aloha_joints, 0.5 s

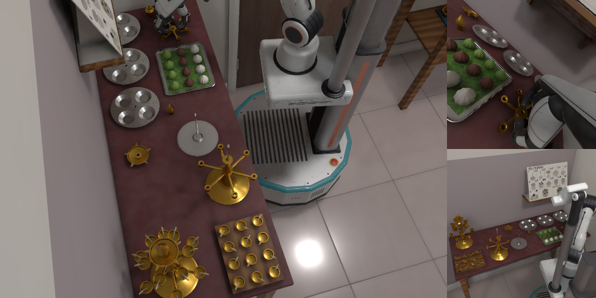R joints 39 22 118 52 45 -125, 542 -222 13, 4 1 -100, 92 39 4, 15, tips 24 40 155, 25 88 157, 9 64 89, -14 60 80, -31 59 73. Torso joints 452. Base. Camera 413 1077 1358, -3 -47 -88, -100 7 0
[0.689, 0.378, 2.057, 0.907, 0.778, -2.189, 0.11, 0.024, 0.040, 0.155, 0.025, 0.088, 0.157, 0.009, 0.064, 0.089, -0.014, 0.060, 0.080, -0.031, 0.059, 0.073, 0.452, 0.000, 0.000, 0.000]

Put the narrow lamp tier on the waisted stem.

[0.603, 0.164, 2.117, 0.725, 0.833, -1.949, 0.00, 0.026, 0.056, 0.149, 0.028, 0.074, 0.150, 0.009, 0.064, 0.089, -0.014, 0.062, 0.079, -0.031, 0.059, 0.073, 0.453, 0.000, 0.000, 0.000]
